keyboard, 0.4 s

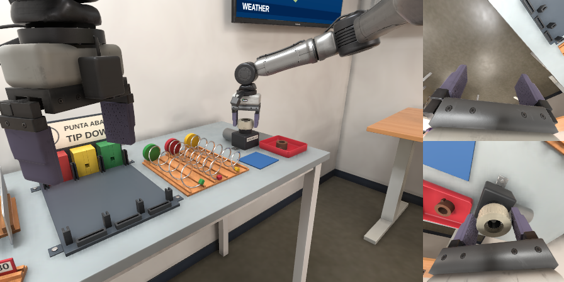R 118 253 891, 0 100 0, -96 0 29, 64. L -135 97 254, 0 100 0, 35 0 94, 94. Base. Camera 343, -1 34 94, 100 2 0

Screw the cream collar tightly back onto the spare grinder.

R> q51
